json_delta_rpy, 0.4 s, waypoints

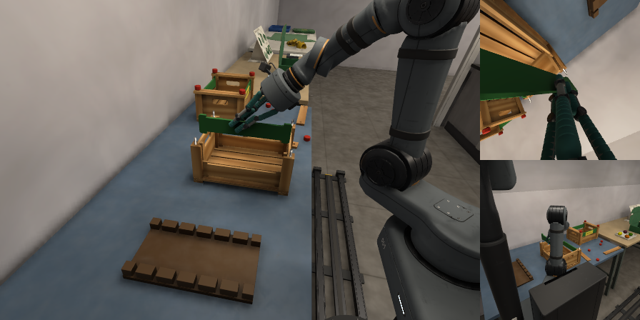R 549 -283 1018, 71 0 -71, -4 100 -3, 14. Base. Camera 396 386 1361, 17 -81 -56, -97 -22 3

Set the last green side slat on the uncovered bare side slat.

{"arm": {"position": {"x": 3.5, "y": 0.0, "z": -55.2}, "rotation": {"roll": 0.9, "pitch": 0.6, "yaw": -0.4}, "grip": 0.00}, "base": {"forward": 0.0, "left": 0.1, "turn_left": 0.0}}
